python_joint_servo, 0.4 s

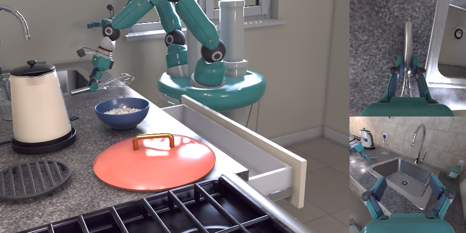R joints 57 5 120 79 80 27, 428 -389 1115, 84 54 -7, 55 -81 20, 96. L joints -10 32 102 -38 29 44, 590 135 947, 42 -9 -90, 10 -98 14, 19. Torso joints 522. Camera 903 1650 1339, -38 -86 -33, -91 42 -5
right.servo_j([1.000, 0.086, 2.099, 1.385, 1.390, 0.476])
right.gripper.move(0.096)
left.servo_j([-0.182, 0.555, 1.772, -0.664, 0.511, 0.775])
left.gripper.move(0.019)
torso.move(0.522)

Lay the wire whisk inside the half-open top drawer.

right.servo_j([0.998, 0.087, 2.098, 1.385, 1.389, 0.477])
left.servo_j([-0.218, 0.468, 1.749, -0.574, 0.618, 0.696])
left.gripper.move(0.000)
